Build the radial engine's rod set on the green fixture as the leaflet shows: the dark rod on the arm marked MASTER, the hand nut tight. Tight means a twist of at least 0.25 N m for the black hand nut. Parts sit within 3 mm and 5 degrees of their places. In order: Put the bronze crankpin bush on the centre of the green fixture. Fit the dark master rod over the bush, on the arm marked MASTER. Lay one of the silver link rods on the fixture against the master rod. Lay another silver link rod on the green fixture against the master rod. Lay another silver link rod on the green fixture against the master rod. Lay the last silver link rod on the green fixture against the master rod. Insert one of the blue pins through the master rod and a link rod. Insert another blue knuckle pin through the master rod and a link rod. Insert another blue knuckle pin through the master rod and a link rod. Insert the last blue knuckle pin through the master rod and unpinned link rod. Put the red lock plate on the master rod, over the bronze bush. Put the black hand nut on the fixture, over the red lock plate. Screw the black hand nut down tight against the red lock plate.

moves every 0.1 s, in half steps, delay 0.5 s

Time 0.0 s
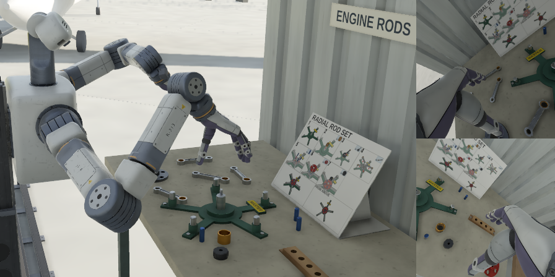C519 R512628584500600500592500538096t515488623i521606624m504606625r487607622l472604602e452638530 L480636699500600500408500462096t515512623i521394624m504394625r487393622l472396602e421596764

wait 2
Ri501500500r500489501l500498501
Ri502500500m501500500r500458494l502476507
Rm502500500r502436467l506446496
Rm502500500r503447447l507438468
Ri501500500r502475452l504460454
Rl502486464
hold
Rt500501500i500499500m500499500r500500497l501501493
R502514506500494500500t500512501i500485501m500488500e494504498
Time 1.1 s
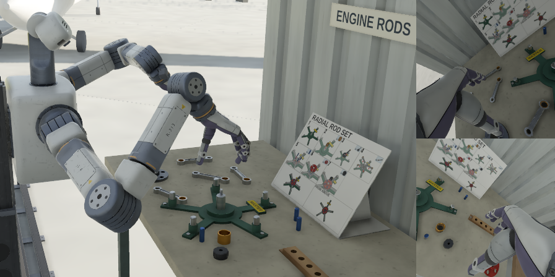C519 R512628584500600500592500538096t515488623i523605624m505606625r488565615l474579609e452638530 L480636699500600500408500462096t515512623i521394624m504394625r487393622l472396602e421596764

R503534518500484500500e490514497
R506562532500472500500t500515501i500487500m500488500e494538506
R508582542500464500500t500513500i500489500m500488500
R511594549500458500500t500514500i500489500m500488500
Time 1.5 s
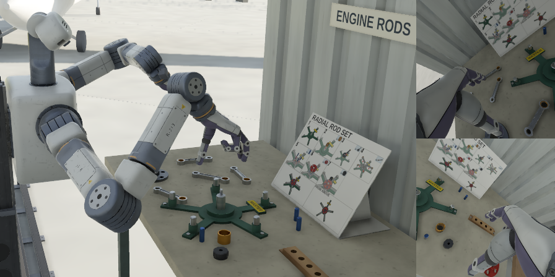C519 R512628584500600500592500538096t515488623i524605624m506606625r490540567l478538564e452638530 L480636699500600500408500462096t515512623i521394624m504394625r487393622l472396602e421596764

R511594549500458500500t500506500i500495500m500488500
R511596551500456500500t500505500i500496500m500495500
R509596551500456500500t500501500i500499500m501500500
R509596551502456500500t501515499i500492500m500495499r500500499l500500499
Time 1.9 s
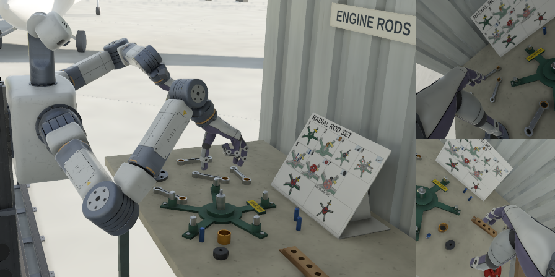C519 R512633587500600500589500547078t515500624i524591625m506595625r490540566l479539559e450640530 L479636699500600500408500462096t515512623i521394624m504394625r487393622l472396602e421596764

R509594549502458500500t500501500i500499500m500499500r500500501l500499500
R509594549500458500500t501515498i499492499m500490498r500500499l500500499
R509596549500458500500t499494500i500503500m500501500r500500501l500500501
R508592540500466498500
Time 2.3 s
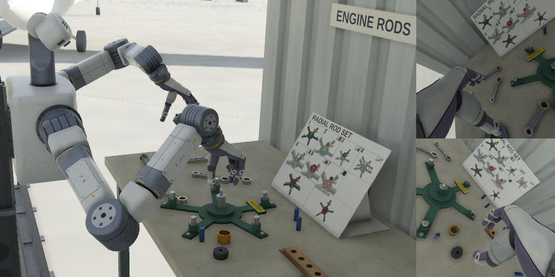C519 R514652596500600500572500569055t515511624i524582625m506581625r490540566l479539559e450652534 L480636699500600500408500462096t515512623i521394624m504394625r487393622l472396602e421596764

R505582526500478498500
R501558510500490500500
R502528502500496500500
hold
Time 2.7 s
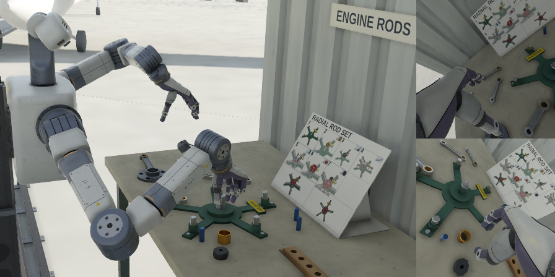C519 R516670605499600500549500587044t515519624i523577625m506578625r490540566l478539559e451661539 L480636699500600500408500462096t515512623i521394624m504394625r487393622l472396602e421596764

hold
R500502500
R498520500
R496540498502500500500
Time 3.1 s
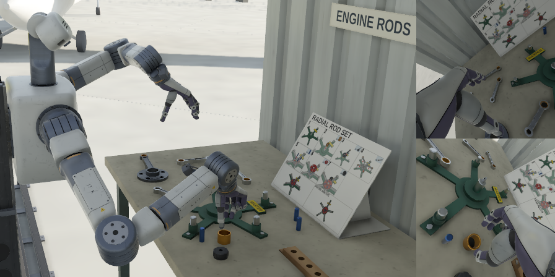C519 R517686611500600500534500594051t514514624i523580625m506580625r490540566l478539560e451667543 L480636699500600500408500462096t515512623i521394624m504394625r487393622l472396602e421596764

R496550498e478524505
R498546498t501506500i500495500m500496500
R500530500
R500514500i500495500m500496500
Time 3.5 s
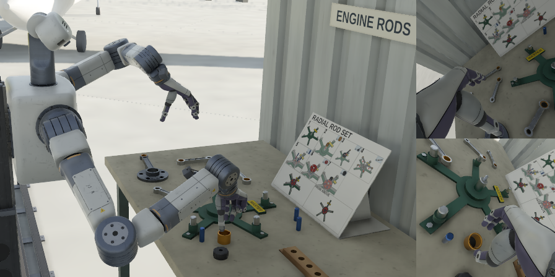C519 R518688611500600500533500594051t514514624i523580625m506580625r490540566l478539560e450668544 L480636699500600500408500462096t515512623i521394624m504394625r487393622l472396602e421596764

Rt500504500i500495500m500496500
Rt500503500i500495500m500496500
R500500500t500503500i500495500m500496500
Rt500503500i500495500m500496500
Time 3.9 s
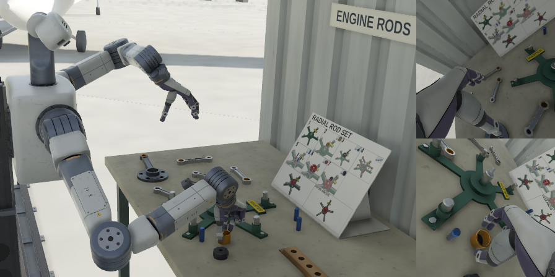C519 R517696611500600501533499594047t515516624i523577625m506578625r490540566l478539560e447671544 L480636699500600500408500462096t515512623i521394624m504394625r487393622l472396602e421596764

Rt500499500i500499500m500496500
Rm500496500
Rt500504499i500497499m500499500
Rt501514498i499493499m500497499r500501498l501500498
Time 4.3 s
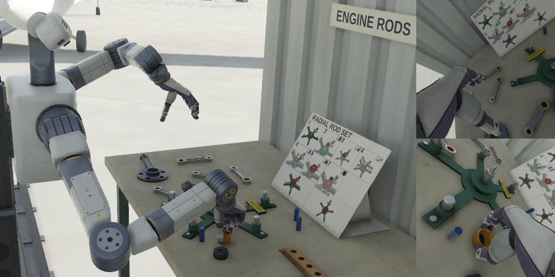C519 R517697611500600501533499594036t515521624i524571626m506572625r490540566l478539560e447672544 L480636699500600500408500462096t515512623i521394624m504394625r487393622l472396602e421596764

Rr500500497
R500486502t501516497i499492498m500495498l501501497
R500460506m500494498r500500497
R501434526t501516496i499489497m500492497r500500497l501500497
R499422556t501517496l500500498
R495428586t502519495i499489497m500491497r500500497l500500498
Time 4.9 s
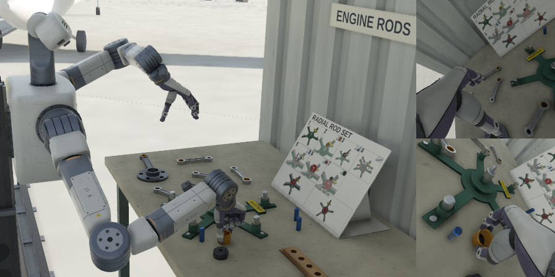C519 R517697611500600501533499594033t515522624i524569626m506570625r490540565l479539559e447672544 L480636699500600500408500462096t515512623i521394624m504394625r487393622l472396602e421596764

R494440606t502521494i498488497m500490497l500500498
R496450614t502522494r500501497l500501498
R496454616i498487497r500501497l500501498
R496460616l500501498
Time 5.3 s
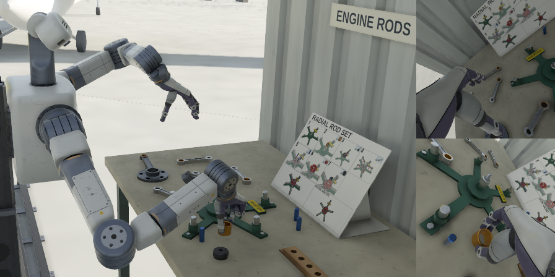C519 R517688614500600501533499594032t515523624i524569625m506570625r490540562l479540556e449670545 L480636698500600500408500462096t515512623i521394624m504394625r487393622l472396602e421596764

R494468618
R495494596t503522494r500501499l500501498
R497528560
R499542526502502500500e489526517
